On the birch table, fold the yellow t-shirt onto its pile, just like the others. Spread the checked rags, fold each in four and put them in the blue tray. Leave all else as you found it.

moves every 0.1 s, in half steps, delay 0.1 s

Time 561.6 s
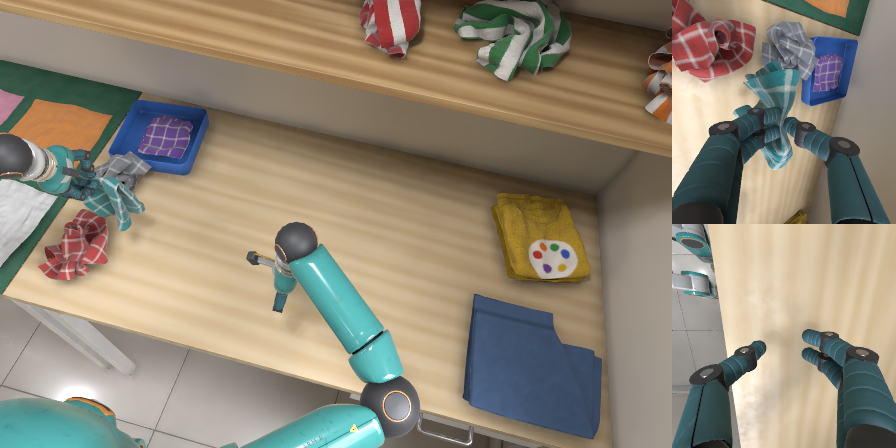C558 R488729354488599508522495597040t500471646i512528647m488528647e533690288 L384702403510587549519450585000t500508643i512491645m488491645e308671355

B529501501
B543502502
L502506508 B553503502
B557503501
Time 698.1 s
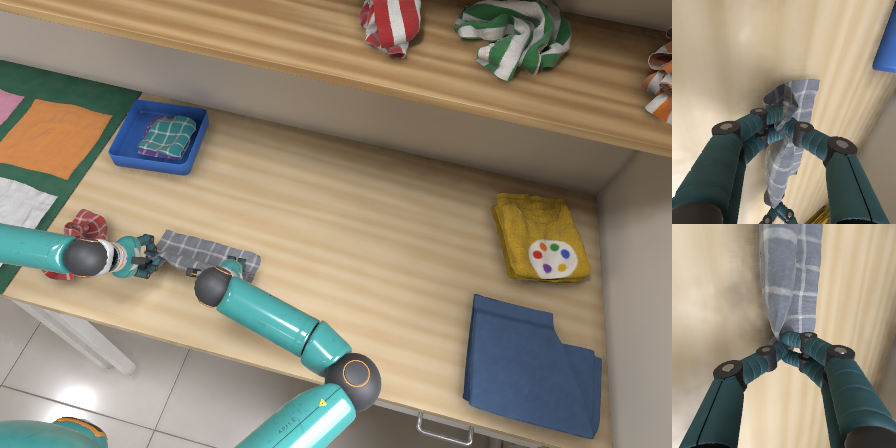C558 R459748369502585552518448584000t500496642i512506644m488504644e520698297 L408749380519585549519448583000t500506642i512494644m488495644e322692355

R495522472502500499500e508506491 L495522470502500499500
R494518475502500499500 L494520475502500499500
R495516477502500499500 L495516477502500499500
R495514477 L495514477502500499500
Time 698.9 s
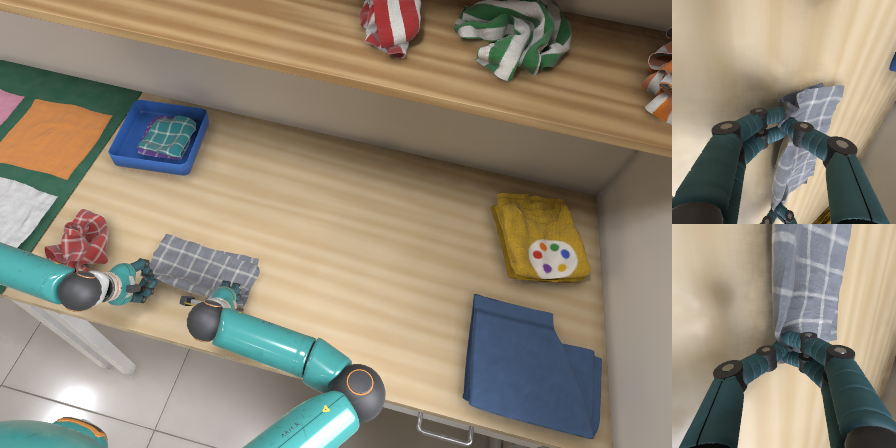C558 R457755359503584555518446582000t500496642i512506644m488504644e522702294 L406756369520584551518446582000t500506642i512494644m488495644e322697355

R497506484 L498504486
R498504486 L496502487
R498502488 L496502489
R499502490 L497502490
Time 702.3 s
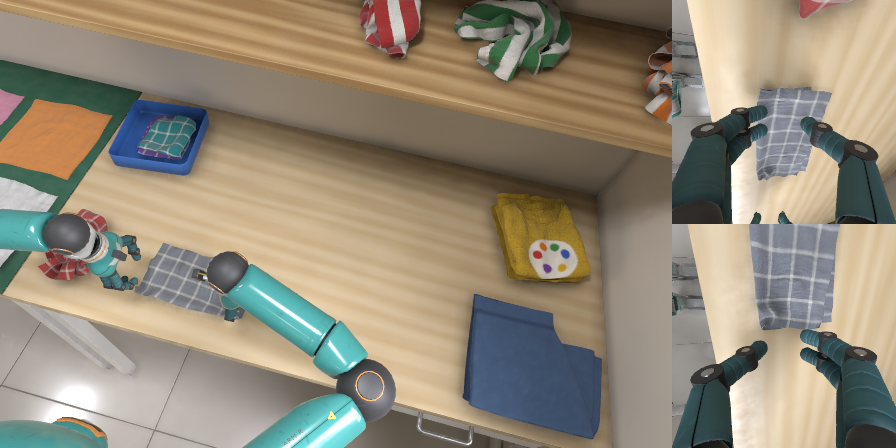C558 R465737356494597523522479595037t500473646i512526647m488526647e524688294 L402738370512597519516479597037t500527645i512474647m488474647e320683354

R513484521489500506500t500499500i500501500m500501500 L513486521488490502500t500501500m500499500
R513486521489500504500i500501500 L512488519490492501500
R514486518489498504500 L512488519490492501500
R512488517491498505500 L512490517490492501500
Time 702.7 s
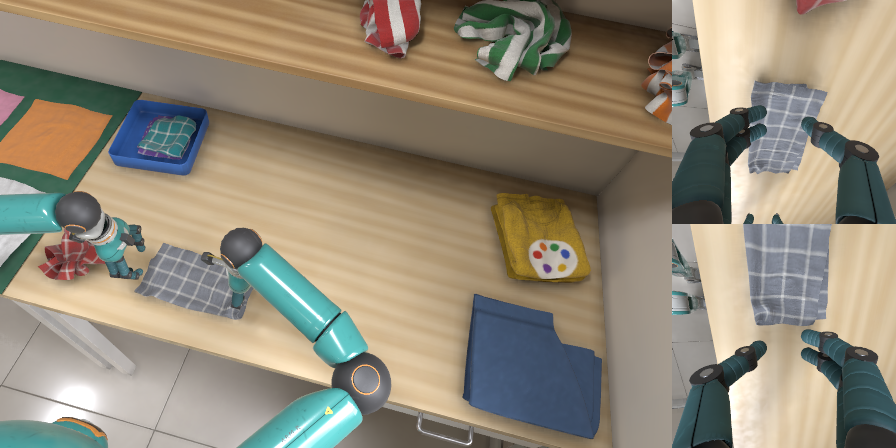C558 R468733360490598514522488597038t500472646i512527647m488527647e522687296 L405735374510599511509488599038t500528645i512473647m488473647e325683355

R511490515493500504500t500499500i500501500m500501500 L513492515492494501500i500499500
R511492513493500504500 L513496513494494502500
R508494512494500502500 L510496511494494502500
R504496507496500501500 L504498507
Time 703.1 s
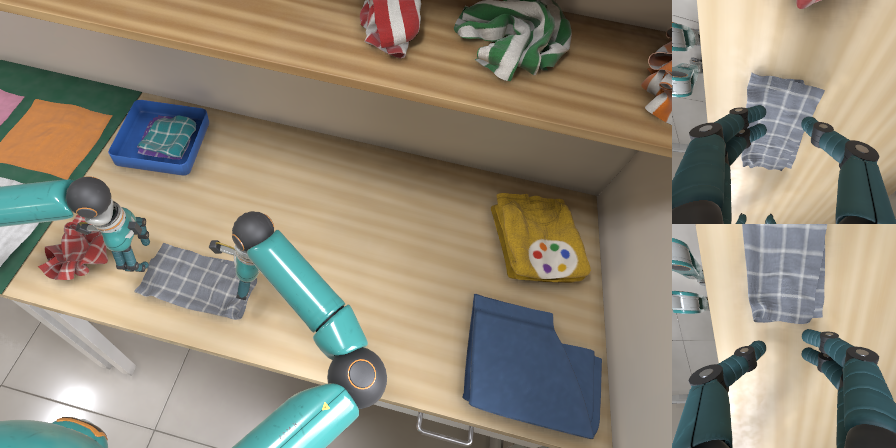C558 R470732363487599509522493597040t500471646i512528647m488528647e521687298 L407734377509599506505493600039t500528645i512472647m488473647e329683356

hold
R500500500 L500500500
hold
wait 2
R502500499 L506500500500492500500
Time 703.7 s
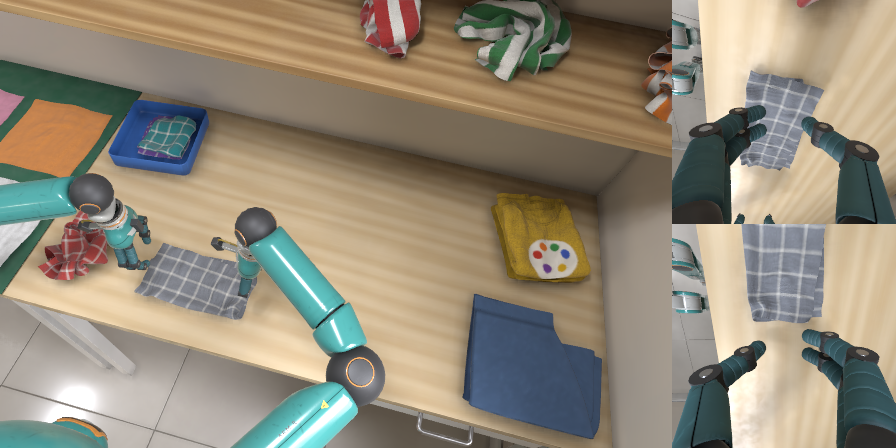C558 R470731363487599508522495597040t500471646i512528647m488528647e520687299 L407734377509599505504494600039t500528645i512472647m488473647e330683356

R505500496 L510500499500484500500
R507498496 L514500498498480501500
R506498494 L516502499498478501500
R506498494 L518502498498476501500
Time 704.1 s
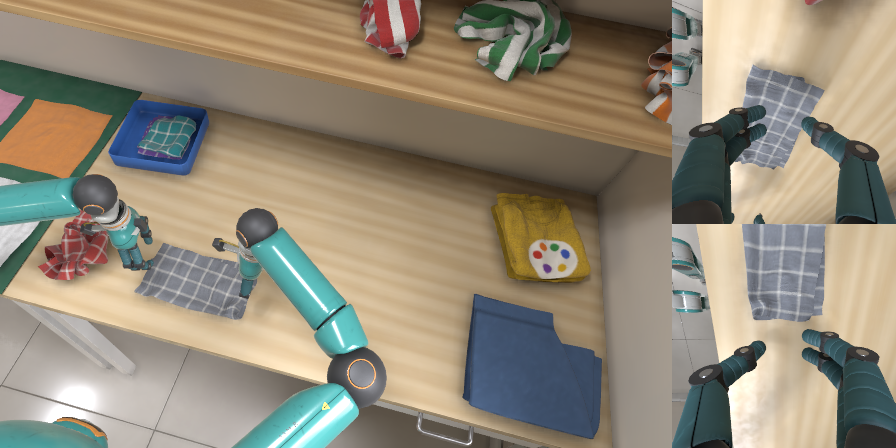C558 R471731363487599508522495597040t500471646i512528647m488528647e521687298 L409734377508600506495495600039t500528645i512472647m488473647e332683357

R508500493 L520504498497474499500
R511498494 L522504497497470499500e521492501
R510498493 L524504496498468501500e526494502
R510498493e507492489 L524504496498468501500e526498502
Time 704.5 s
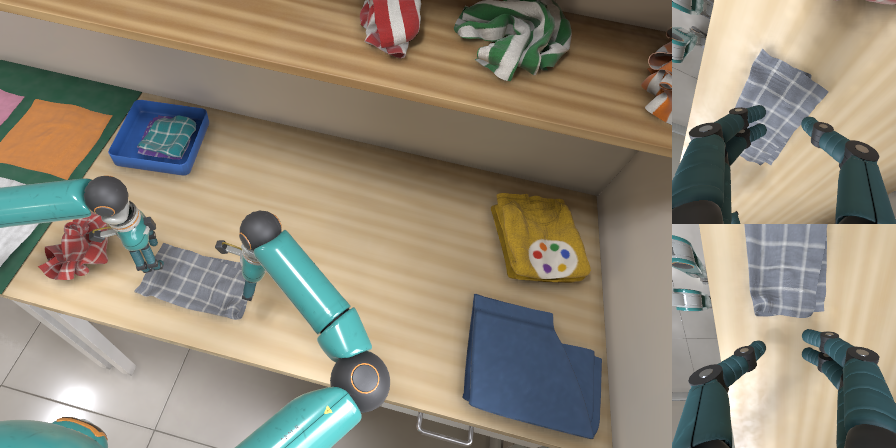C558 R473731361487599508522495597040t500471646i512528647m488528647e522687296 L414735376507600506472496596039t500528645i512472647m488473647e338682357

R511500490499500498500 L522508497496468501500
R512496492 L523508499498466501500
R511500490 L522512497498466501500
R511498490 L524510496498466501500
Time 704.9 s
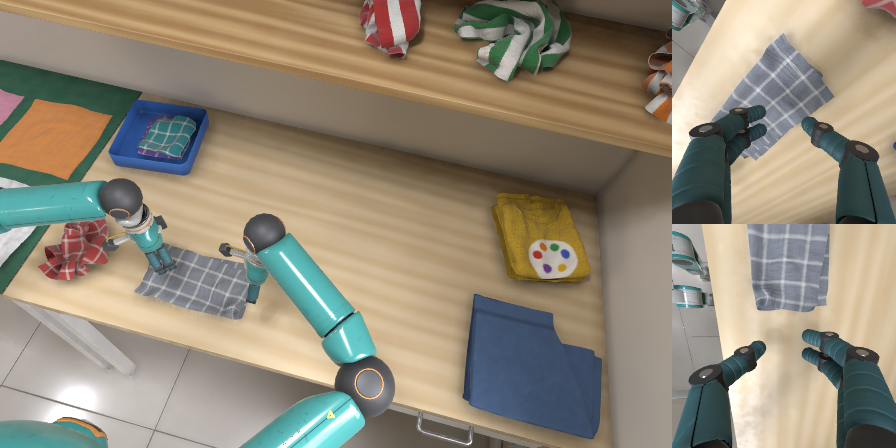C558 R475731359488599508522494597040t500471646i512528647m488528647e524685293 L419736376505600505449498586039t500528645i512472647m488473647e344683358

R513498489 L523512495496468501500
R513498489 L522512497496468499500
R511498490 L520514498497468499500
R512498492 L520514498498468501500
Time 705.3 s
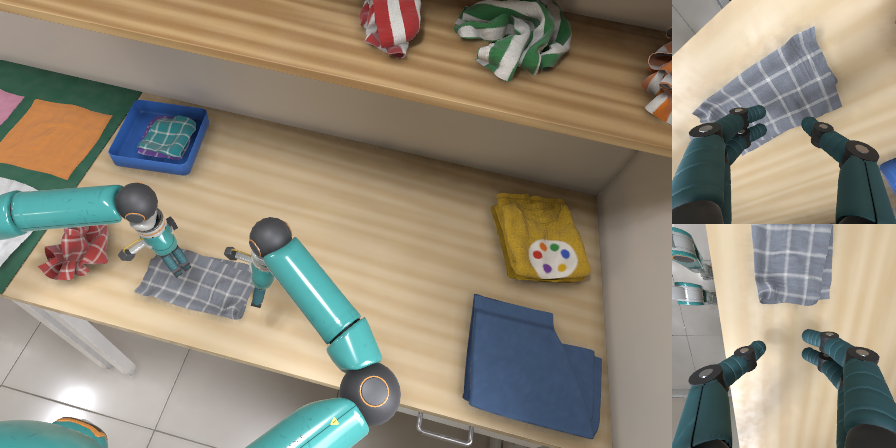C558 R478730357488599508522495597040t500471646i512528647m488528647e526685290 L424739375503600504429500571039t500528645i512472647m488473647e349684358

R514498491 L518514496498470501500
R513498489 L518514496498470501500
R511498490 L518518496498468501500
R511498490 L518520496496468499500e520504498
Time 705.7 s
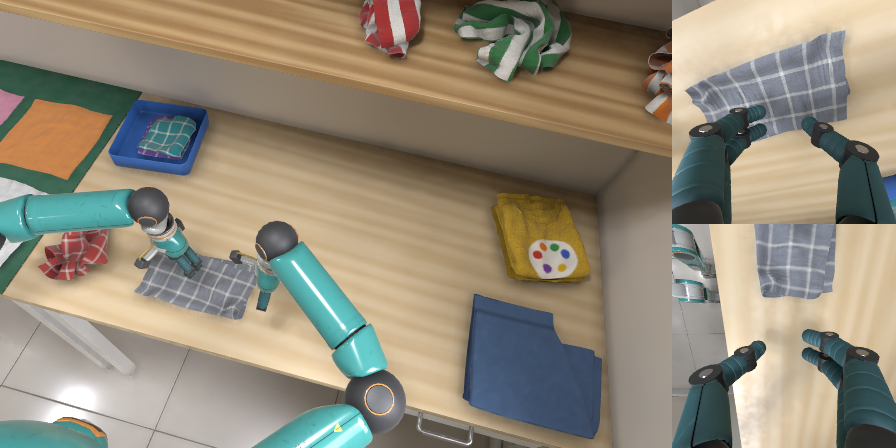C558 R481730355488599508522494597040t500471646i512528647m488528647e527684288 L428742374502600503415500552039t500528645i512472647m488473647e354686357

R511500490 L516522497496468499500
R511500490 L514522498498470501500
R512498492 L511524496498474501500
R512498492 L510524497498478501500
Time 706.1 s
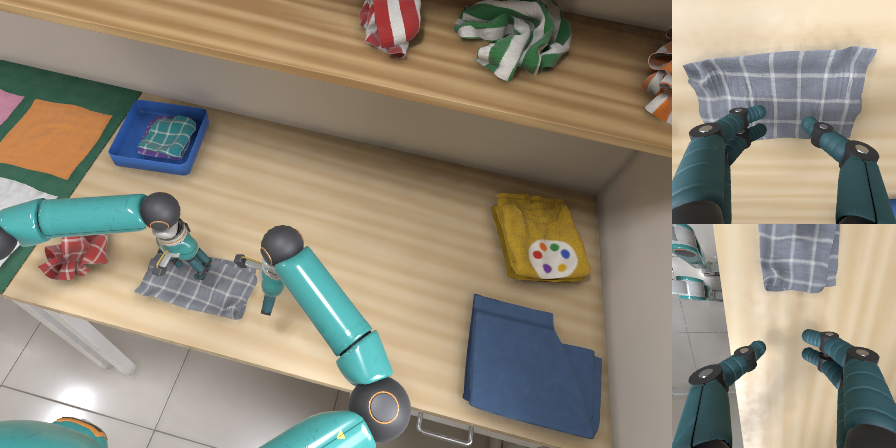C558 R483730353488599508522495597040t500471646i512528647m488528647e529684285 L432747374501600501405501531039t500528645i512472647m488473647e358688357

R510498493 L508524498498484501500
R508498493 L504524499
R508498493 L500524500499498498500
R508500493 L500526500
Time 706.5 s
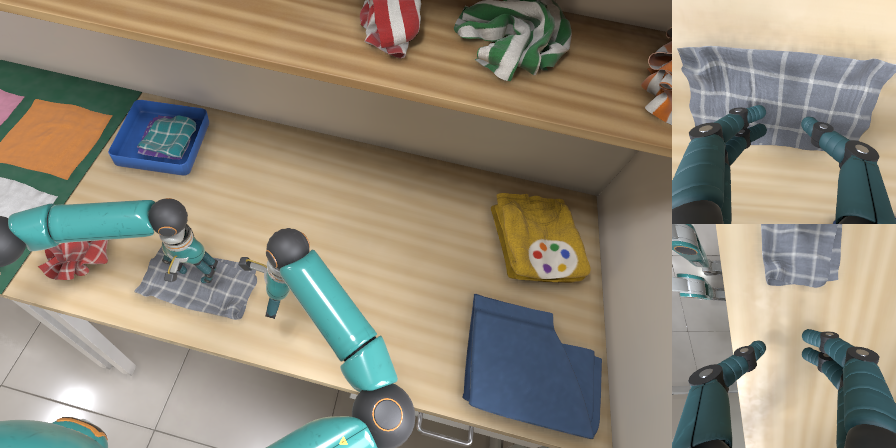C558 R485729351488599508522495597040t500471646i512528647m488528647e530683283 L433752373501600500402501522039t500528645i512472647m488473647e359691356

R506500494 L500524500500500500500
R507498496 L500522500
R505498496 L500520500
R503500497 L500512500
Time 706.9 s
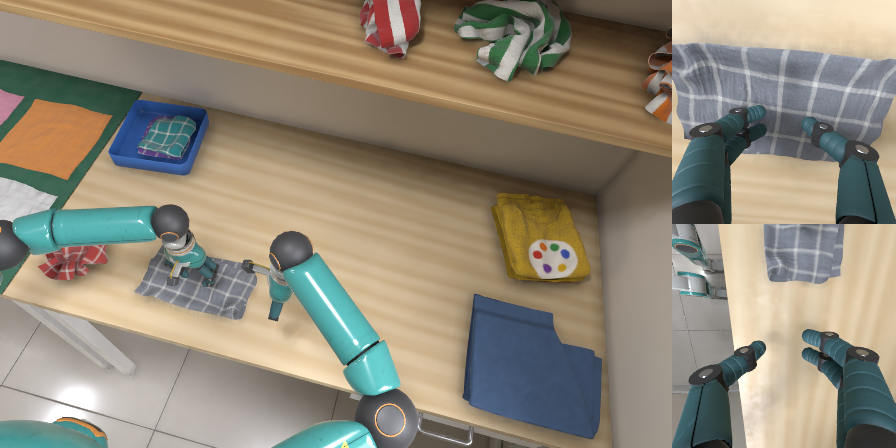C558 R487729350488599508522494597040t500471646i512528647m488528647e531683281 L433757373501600500402501522039t500528645i512472647m488473647e359694356

hold
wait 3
L500500500
L500502500
L500506500
